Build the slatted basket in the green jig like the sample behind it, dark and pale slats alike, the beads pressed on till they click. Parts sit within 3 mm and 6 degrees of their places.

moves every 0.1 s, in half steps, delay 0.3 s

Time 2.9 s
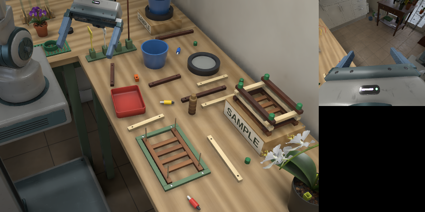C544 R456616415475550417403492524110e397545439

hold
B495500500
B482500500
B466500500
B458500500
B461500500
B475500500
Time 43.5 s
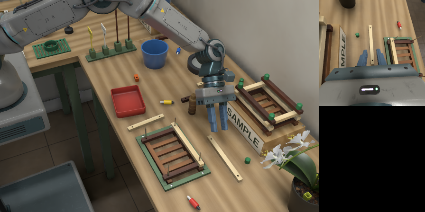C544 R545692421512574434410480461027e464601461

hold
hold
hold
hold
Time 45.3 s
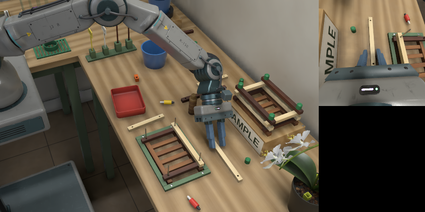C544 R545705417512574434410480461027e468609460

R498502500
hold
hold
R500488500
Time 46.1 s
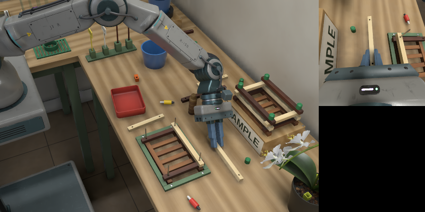C544 R545703417511574434410479461013e467607460

R434414497504498492500
R416430498505498490500
R402450495505500490500
R394476497505500490500
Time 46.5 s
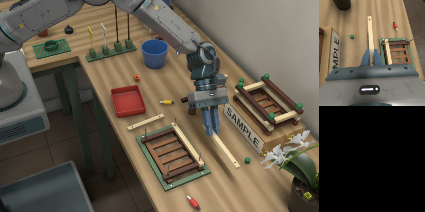C544 R536687417516575435410484460013e458588461

R390492494504498492500
R388500494504498492500
R390502494505500490500
R404510497504500492500
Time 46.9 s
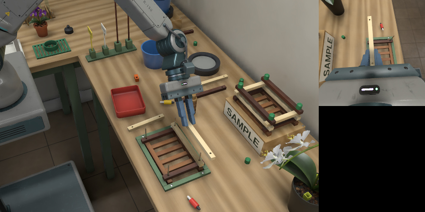C544 R516680416522575438409492459013e443571464

R424520498504500494500
R456524498
R480522497
R496514498500500500500
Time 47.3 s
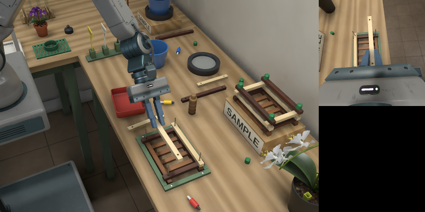C544 R496681415527576440409499458013e433564469

R500508500
hold
R500502500
hold
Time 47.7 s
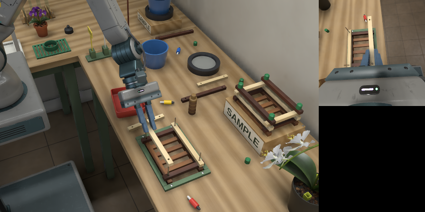C544 R493685415527576441409500458013e435566472

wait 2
R500506498
R500512498
R500514498
R500512500
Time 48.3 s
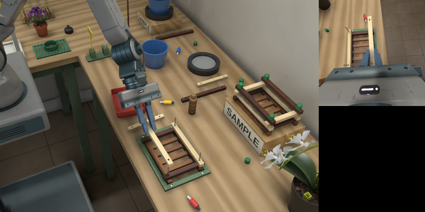C544 R493685415527576441409500458013e435566472

R500512500
R500514500
R500510500
R500506500
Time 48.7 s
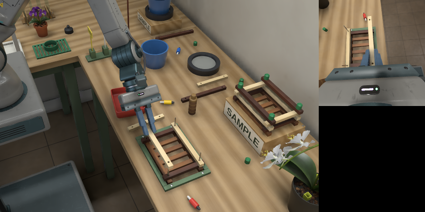C544 R493687414527576441409500458013e437569474

hold
R500502500
hold
hold
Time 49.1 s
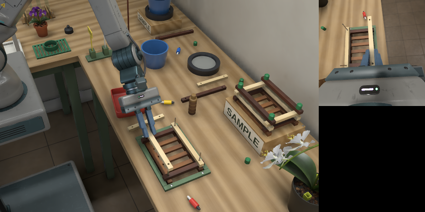C544 R493689414527576441409500458013e438570475

hold
R500512500
R500524500
R500538500
R500542500
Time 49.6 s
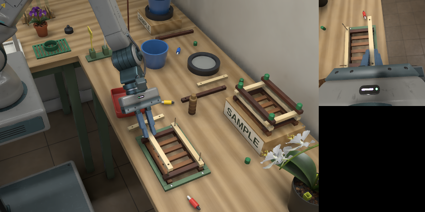C544 R493690414527576441409500458013e439571475

R500536500500498500500
R500524500
R500512500
R500508500
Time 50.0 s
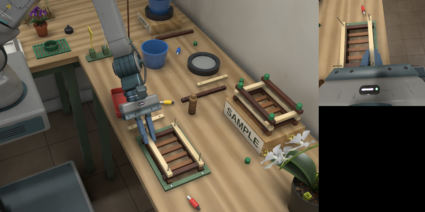C544 R493698414527576441409500458013e444578481

hold
R500504500500500500520
hold
hold
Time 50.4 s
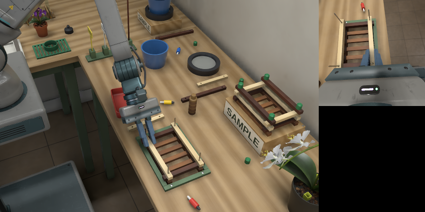C544 R493699414528576441409500458013e445579481

hold
hold
hold
R500484500
R500466500
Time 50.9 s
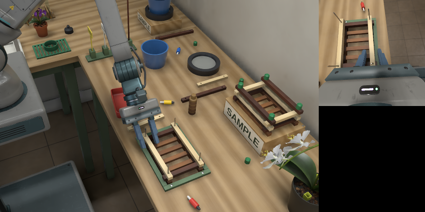C544 R493700414528576441409500458033e445580482

R500436500
R500414502
R507402510500490500500
R515408523500480500500
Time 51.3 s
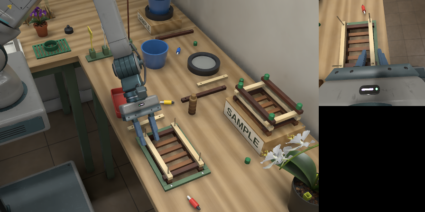C544 R493693414528575441410500457033e441574479

R532434546500470500500
R545460564500464500500
R554482577498460500500
R556492581498460500500
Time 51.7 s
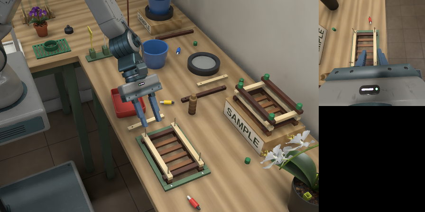C544 R497676419535576445415500447033e427560470

R554498581500460500500
R554500581500458500500
R554500579500458500500
R552500581500460500500
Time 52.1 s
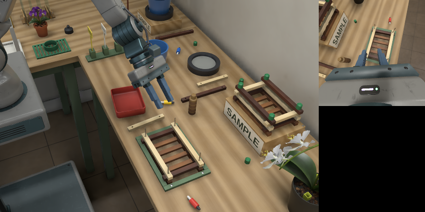C544 R508674435549576456433500426033e426560473

R552498581500460500500
R552498583500460498500
R552496583500460498500
R552498581500460500500
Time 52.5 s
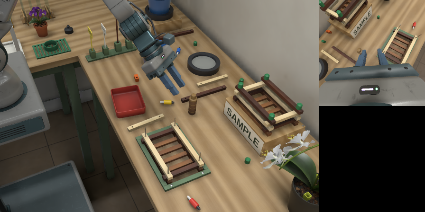C544 R518674451559576471457499410033e427562476

R552498581500460500500
R550498583500460500500
R550498581500460500500
R548502583500458500500
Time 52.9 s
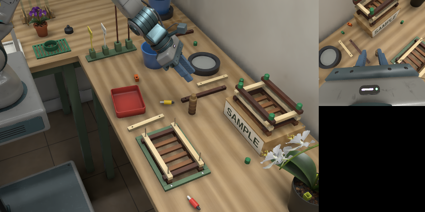C544 R529674467564576489484499401033e431564473

R548512581500458500500
R544526572502460500500
R535546558502462500500
R524560541500464498500
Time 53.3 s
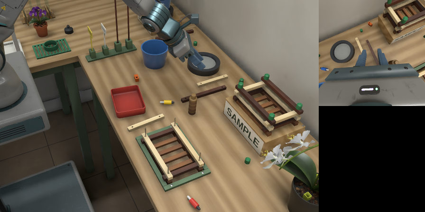C544 R539675484565576507512499401033e439568469

R515560523500472498500
R507552512502480500500
R502542506502488500500
R500534502500492500500
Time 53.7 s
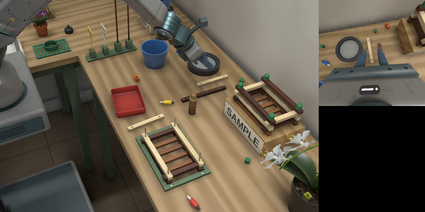C544 R544686493561576523536499407033e451578456

R500522500
R500514500500498500500
hold
hold
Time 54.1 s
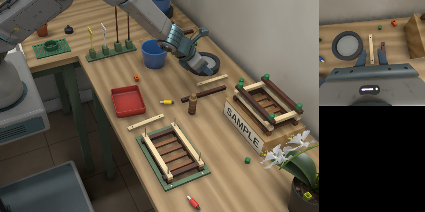C544 R544692494559576527542500409033e456584449

hold
R506510504
R510522509
R513540511
R511548511
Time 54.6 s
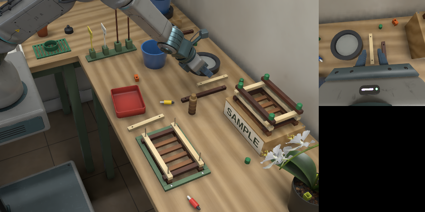C544 R544693494559576528542500409033e457585449

R508546506
R504536502
R502526500
R500520500
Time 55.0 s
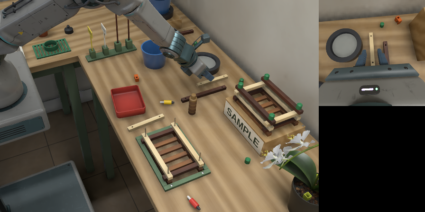C544 R547701496559576528542500409033e461593449

R500514500
hold
hold
R500504500500500500467
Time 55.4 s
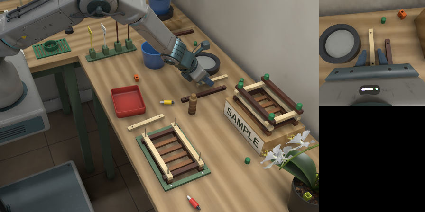C544 R547706497559576528542500409033e463596448

hold
hold
hold
hold
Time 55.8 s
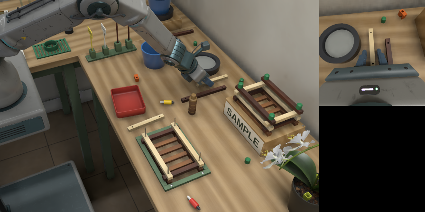C544 R547706497559575528542500409013e463596447

hold
R500490498
R500470498
R498436500
R496410498498500502500
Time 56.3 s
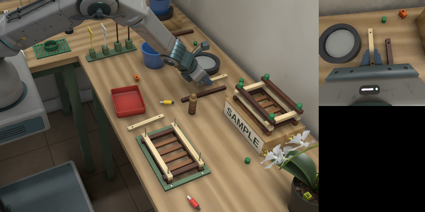C544 R547706497559575528542500409013e463596447

R495394488498500504500
R491390480496500508500
R482398457493500514500
R475410437493500516500
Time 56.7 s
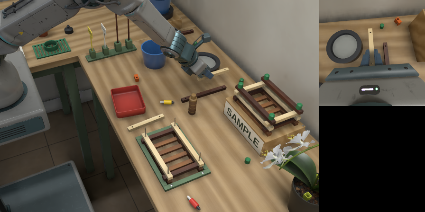C544 R547693496559576527542500409013e455583454

R469442410491500520500
R464472390491500522500
R462494386491500520500
R460502384491500518500
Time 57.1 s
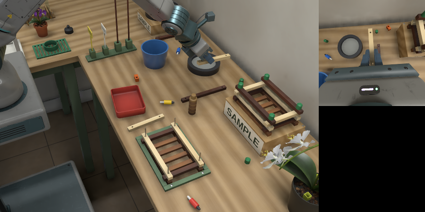C544 R543674486552582524542500409013e442570462

R460504382491500514500
R462502384493500510500
R462502384498500504500
R464502384502500498500e482486425
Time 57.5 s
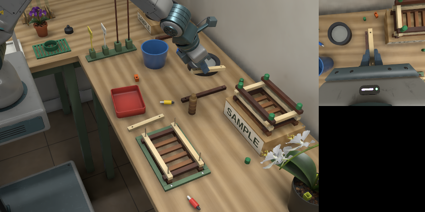C544 R535672463541589519542500409013e439567456

R466500384504500492500e476486413
R468498386505500488500
R468496388507500484500
R468498388509500482500
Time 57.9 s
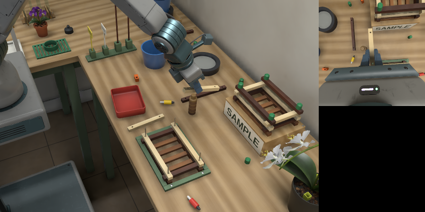C544 R527672440540590519542500409013e436564442

R468500386509500480500
R468502386509500480500
R466512390507500482500
R469526396507500486500
